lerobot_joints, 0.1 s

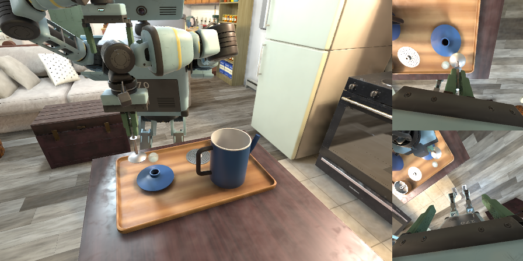R joints 146 17 -72 96 -56 111 -91, 362 -44 1247, 0 0 -100, 0 -100 0, 110. L joints 135 12 -102 77 -69 87 -112, 538 34 1051, -1 0 -100, 10 -100 0, 9. Torso joints 423. Base. Camera 1040 225 1358, -85 -1 -52, -1 100 0
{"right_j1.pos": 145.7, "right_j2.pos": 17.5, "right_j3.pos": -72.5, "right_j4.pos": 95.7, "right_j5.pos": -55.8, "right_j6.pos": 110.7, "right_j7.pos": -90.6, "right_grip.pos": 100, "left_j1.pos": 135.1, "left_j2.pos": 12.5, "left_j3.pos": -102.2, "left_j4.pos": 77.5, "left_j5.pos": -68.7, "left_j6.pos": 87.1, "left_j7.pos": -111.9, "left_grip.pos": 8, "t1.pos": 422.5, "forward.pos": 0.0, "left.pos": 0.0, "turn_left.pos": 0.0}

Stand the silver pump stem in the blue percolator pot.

{"right_j1.pos": 145.7, "right_j2.pos": 17.5, "right_j3.pos": -72.5, "right_j4.pos": 95.7, "right_j5.pos": -55.8, "right_j6.pos": 110.7, "right_j7.pos": -90.6, "right_grip.pos": 100, "left_j1.pos": 138.3, "left_j2.pos": 17.9, "left_j3.pos": -101.3, "left_j4.pos": 78.5, "left_j5.pos": -67.1, "left_j6.pos": 90.8, "left_j7.pos": -108.9, "left_grip.pos": 0, "t1.pos": 422.5, "forward.pos": -0.2, "left.pos": -0.2, "turn_left.pos": 0.0}
